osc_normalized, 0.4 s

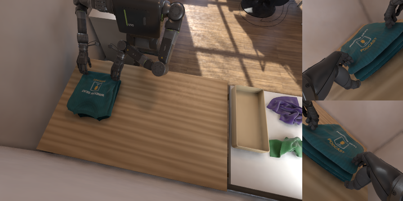R 287 -355 90, 24 4 -97, 96 15 24, 65, tips 15 7 124, 21 86 125, 4 87 125, -12 87 122, -27 89 109. L 285 -130 88, 24 -4 -97, -96 17 -24, 65, tips 15 -7 124, 21 -87 125, 4 -87 125, -12 -87 122, -27 -90 109. Base. Camera 840 287 1070, -39 -11 -92, -24 97 -1

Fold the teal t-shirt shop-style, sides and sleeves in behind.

[-0.025, -0.007, 0.057, -0.007, 0.021, 0.000, -0.35, 0.000, 0.000, 0.000, 0.000, 0.000, 0.000, 0.000, 0.000, 0.000, 0.000, 0.000, 0.000, 0.000, 0.000, 0.000, -0.022, 0.012, 0.055, 0.005, 0.017, -0.022, -0.36, 0.000, 0.000, 0.000, 0.000, 0.000, 0.000, 0.000, 0.000, 0.000, 0.000, 0.000, 0.000, 0.000, 0.000, 0.000, 0.000, 0.000, 0.000]
